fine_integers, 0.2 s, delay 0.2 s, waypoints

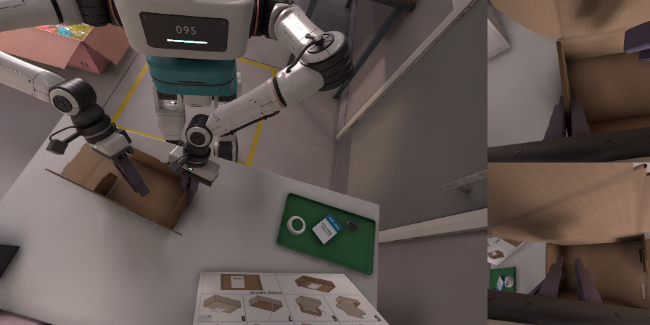R 483 -122 916, 50 34 -80, -48 -65 -58, 25. L 486 -10 823, 38 -19 -90, -45 -89 0, 9. Base. Camera 682 66 1548, -40 13 -91, 5 99 12
48306,-12180,91574,-24102,8824,-4982,2511,48627,-998,82310,28919,-6882,6529,888,0,0,0

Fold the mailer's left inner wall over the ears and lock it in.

51612,-4693,91161,-20393,9208,-4433,1911,48582,-999,81945,28902,-6839,6401,805,59,44,0
